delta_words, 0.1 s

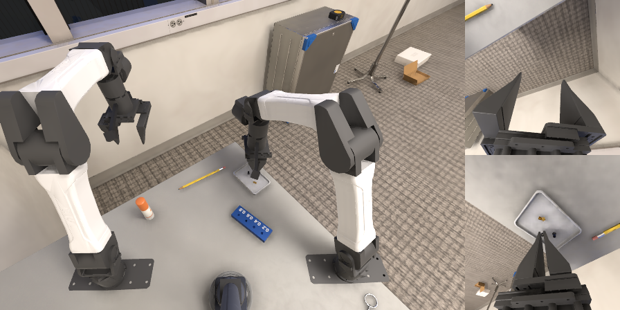R 76 610 431, 1 100 1, -100 1 -3, 6. L -311 503 473, 0 100 4, -100 0 -1, 75. Camera 1441, 0 77 64, 100 0 0

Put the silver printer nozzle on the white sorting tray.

R down 6 close 6 L right 0
